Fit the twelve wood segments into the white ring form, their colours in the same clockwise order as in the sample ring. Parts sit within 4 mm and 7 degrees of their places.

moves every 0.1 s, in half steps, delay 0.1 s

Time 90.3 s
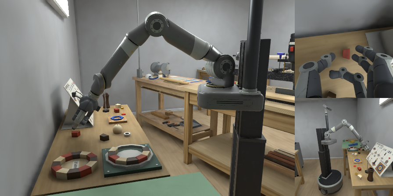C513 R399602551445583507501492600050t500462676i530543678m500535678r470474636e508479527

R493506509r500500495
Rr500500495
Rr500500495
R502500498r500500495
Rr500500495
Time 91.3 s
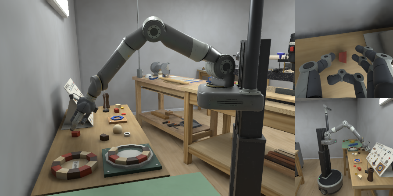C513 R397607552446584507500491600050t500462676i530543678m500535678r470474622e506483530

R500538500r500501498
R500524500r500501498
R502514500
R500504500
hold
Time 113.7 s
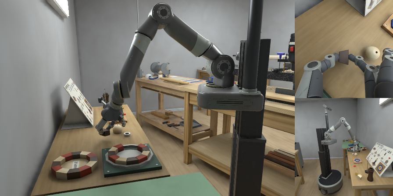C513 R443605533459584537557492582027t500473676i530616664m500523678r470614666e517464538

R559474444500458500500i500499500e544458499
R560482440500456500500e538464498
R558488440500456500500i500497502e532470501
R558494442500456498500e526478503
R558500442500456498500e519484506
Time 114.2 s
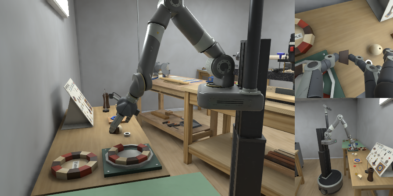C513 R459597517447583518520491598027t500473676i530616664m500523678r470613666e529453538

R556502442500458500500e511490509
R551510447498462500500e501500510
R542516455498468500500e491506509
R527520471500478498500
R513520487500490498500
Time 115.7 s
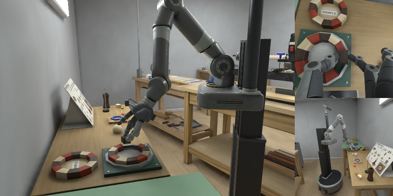C513 R475602500445583494477492597027t500473676i530613666m500523678r470613666e528454540

R502506500
R504514500500502500500
R500516498
R498514498
R498514500
R498514500
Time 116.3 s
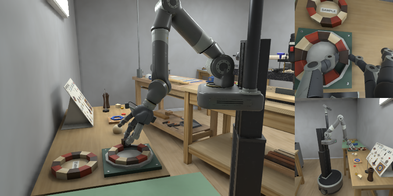C513 R475605499445584495478492597027t500473676i530613666m500523678r470613666e525456540

R498516500
R500516500
R502516500
R500514500
R500508500
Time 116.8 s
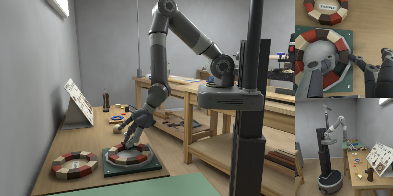C513 R475610499445584495478492597027t500473676i530613666m500523678r470613666e521461540

hold
hold
R500500500t500501500m500498499
R500498500t500499500m500499500
Rt500498500m500502500
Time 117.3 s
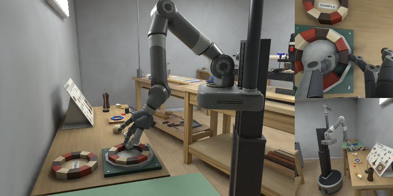C513 R474610499445583495478492597027t500473676i530613666m500524678r470613666e520461540

R500498500t500497500m500503500
R500496500t500496500m500504500
R500494500t500492500i500503498m500509500r500503498
R500486504t500490500i500507495m500512500r500507495
R497476512500502500500i500509493r500509493
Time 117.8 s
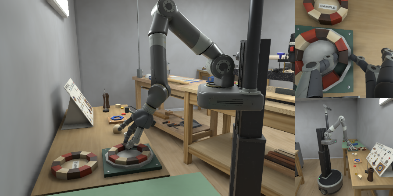C513 R475609500445584495478492597043t500466676i530616664m500532678r470616664e522460540

R492468541500506500500i500508494r500508494
R487468570500510500500t500497500i500505495r500505496
R482474596500514500500i500503497r500503497
R481480611500516500500i500502498
R479484613500516500500
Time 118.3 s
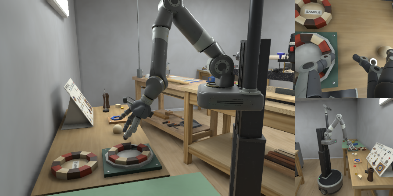C513 R471602517445583500487492599054t500460676i530623658m500538678r470623658e529453547

R480488615500518500500e524490556
R480492617500518500500e520494554
R478492617502516500500e519494546
R478492615502516500500
R480494615500518500500
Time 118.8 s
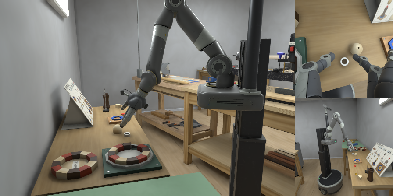C513 R465599549446584508502492600054t500460676i530625657m500538678r470624657e535450562

R480496615500518500500
R480496615500518500500
R480496615500518500500
R480498617502518500500
R478498615502518500500
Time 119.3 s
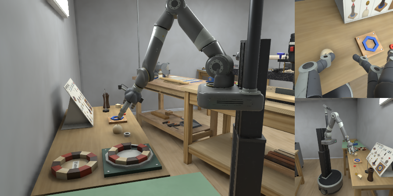C513 R460598582448584517519492598054t500460676i530625657m500538678r470624657e539451573

R477498613500516500500
R480498615500516500500
R480498617502518502500
R480500615502518502500
R478500615500518500500
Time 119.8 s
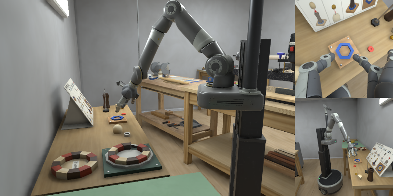C513 R454597615451584526535492593054t500460676i530625657m500538678r470624657e537455580

R480502615500518500500
R477502613502518500500
R477502613502516500500
R477500613502516500500
R480502615502518502500
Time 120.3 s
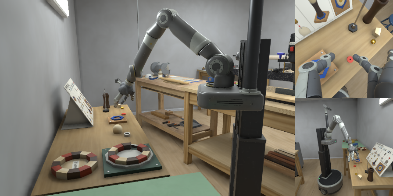C513 R447598650457584534551492585054t500460676i530625657m500538678r470624657e527467584

R477504613502518502500
R480508615502518500500
R478508615502516500500
R478510615502516502500
R479514613500518502500
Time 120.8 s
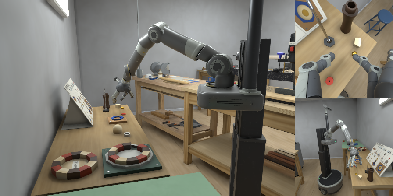C513 R442600680463584540563492577054t500460676i530625657m500538678r470624657e517482587

R482520600500516500500
R482524582502512500500
R491526553502508502500
R498524524
R501514508502502502500
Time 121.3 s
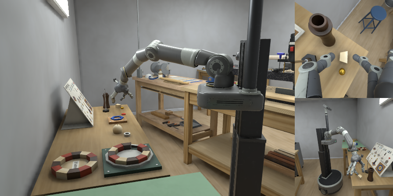C513 R438606701468584543571492570054t500460676i530625657m500538678r470624657e512508596

hold
R500500500
hold
R500500500
hold
R500506500t500508500m500491500
R502518500t500512500m500487500
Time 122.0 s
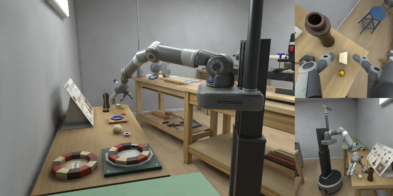C513 R438607702467584544572492569054t500460676i530625657m500538678r470624657e512509597

R504526500500502500500t500512500m500487500
R502528500t500505500m500497500
R500524500t500503499i500497503m500495498r500497503
R502518500t500503500i500500501m500496500r500501500
R502510500t500502499i500499501m500496499r500500501
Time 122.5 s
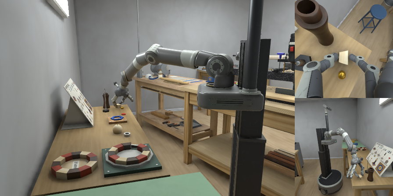C513 R438614702468584544572492568031t500471676i530624658m500525678r470623658e512514598

Rt500502500i500497503m500497500r500496503
Rt500502500m500497499
R500498500i500497502r500496503
R500490498i500498502m500497499r500501499
R500478498t500502499
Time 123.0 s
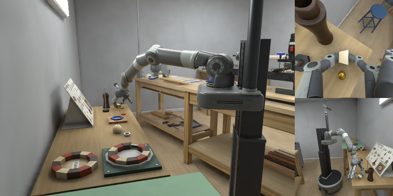C513 R438614702468584544572492568027t500473676i530620661m500523678r470615665e512514598

R503462488t500503499i500496503r500504497
R509448467502498502500i500498502
R512442442504496504500
R520452418502494502500i500498501r500501499
R524464403502492502500i500499500
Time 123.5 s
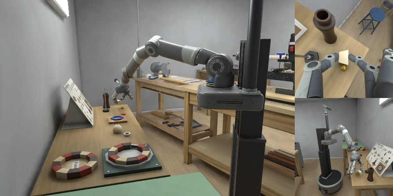C513 R440603695465582545571492570027t500473676i530617663m500523678r470618663e512498592

R523472395502492502500
R527478393502492502500i500498501r500499500
R527482389502492502500r500498501
R527486389500492502500r500497502
R527488391500490502500r500497502
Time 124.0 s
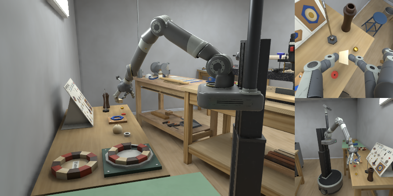C513 R447595662459579545565491575027t500473676i530614665m500523678r470616664e524467581

R527490391500490502500
R527492389500492502500
R525492389500492502500
R525494389500492502500
R527496391500492500500
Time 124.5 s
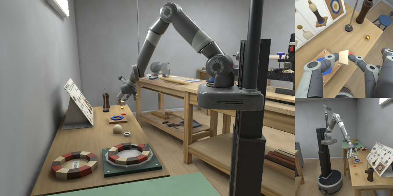C513 R454592634454578543560491580027t500473676i530613666m500523678r470613666e534456577

R527496389500492500500
R525496389500492500500
R525498389498492500500
R525498391498492500500
R525498391500490498500
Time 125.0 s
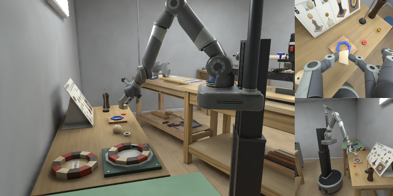C513 R461591603450577539553492584027t500473676i530613666m500523678r470613666e539449567

R525500389500490498500
R525500387498492498500
R525500389498492498500
R525500389500492498500
R525502389500492498500
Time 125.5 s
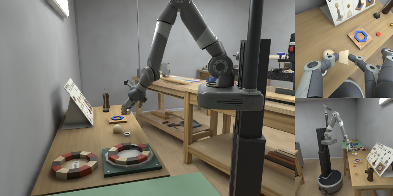C513 R468590571448578534546492589027t500473676i530613666m500523678r470613666e541445553

R525504389498492496500
R525504389498492496500
R525506389498492496500
R525508389498492496500
R525508389498492496500
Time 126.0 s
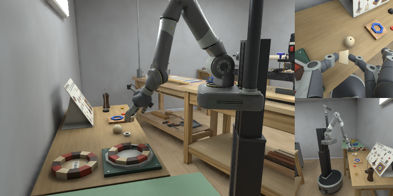C513 R475591540447580530539491592027t500473676i530613666m500523678r470613666e541444539

R525510391497492494500
R525516389497490494500
R521520395497492494500
R519528410497494494500
R515530432498494496500e471528469
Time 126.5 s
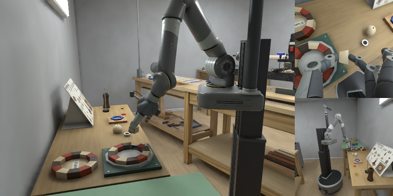C513 R483596507449583524531491595027t500473676i530613666m500523678r470613666e537449523

R508530465e472526481
R503524490e481518490
R502512498
hold
hold
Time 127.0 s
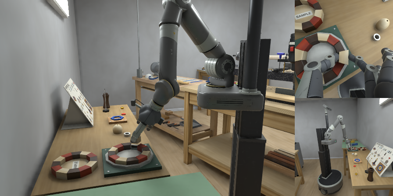C513 R484602500450583522529492595027t500473676i530613666m500523678r470613666e533453520

hold
R500506500
R500512500500502500500
R498514496
R497514494500502500500
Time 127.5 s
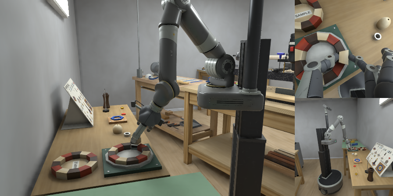C513 R484604499450584523530492595027t500473676i530613666m500523678r470613666e532454519

R500512496
R500510496
R498510498
R500510500
R500512502
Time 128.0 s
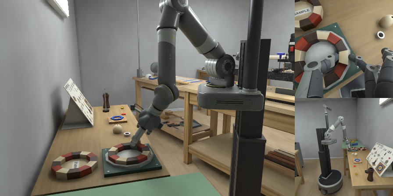C513 R484607498450584523530492595027t500473676i530613666m500523678r470613666e529457517

R500514502
R500514500
R502512500
R502506500
hold
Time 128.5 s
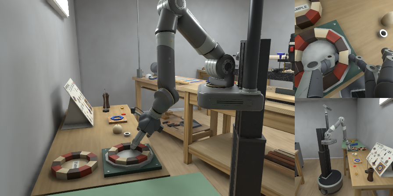C513 R484611499450584523530492595027t500473676i530613666m500523678r470613666e527460516

R500500500
hold
Rt500501500
Rm500499500
R500498500t500499500m500501500
Rt500498500m500502500
R500496500t500496500m500504500
R500496500t500495500m500505500
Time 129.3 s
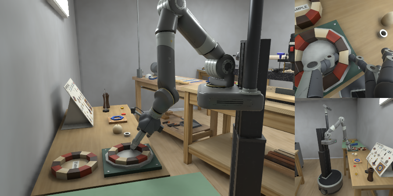C513 R484610498450584523530492595031t500471676i530613666m500525678r470613666e527460516

R500494500t500488500i500505496m500513500r500506496
R500486500t500481500i500508494m500519500r500508494
R500470500t500484500i500509493r500509493
R500444502500496500500i500507495r500506495
R502422502500490498500i500504497
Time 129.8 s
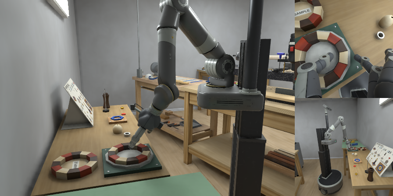C513 R484603498450584522529492595068t500453676i530622659m500544678r470622659e533454519

R500410504500478496500i500502498m500502500r500502498
R500410504500466496500
R499428506499460494500i500502498r500501499
R498452504499462494500i500503497r500501499
R498476502500472496500i500503497
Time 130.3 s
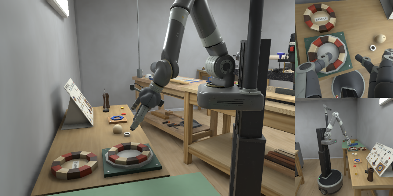C513 R484582499449586506499492600071t500452676i530621660m500546678r470624657e554438533

R498488500500484498500i500505496
Ri500503497
R500500500500498500500
Ri500505496
Ri500503497
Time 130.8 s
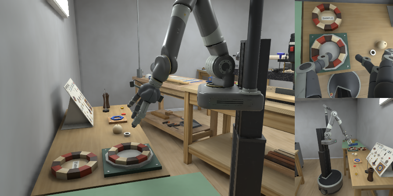C513 R484581499449586502491492599071t500452676i530620661m500546678r470624657e556437534

hold
Ri500504496
Ri500503497
Ri500503497
Ri500503497
Ri500503497
Ri500506495
hold
Ri500505496
Ri500503497
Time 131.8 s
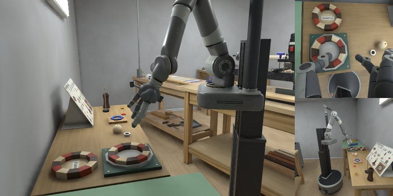C513 R484581499449586502491492599071t500452676i530623659m500546678r470624657e556437534

hold
hold
hold
hold
hold
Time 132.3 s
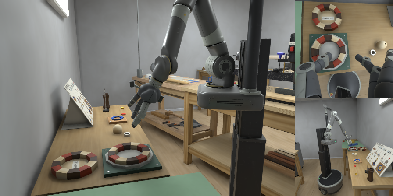C513 R484581499449586502491492599071t500452676i530624658m500546678r470624657e556437534

done
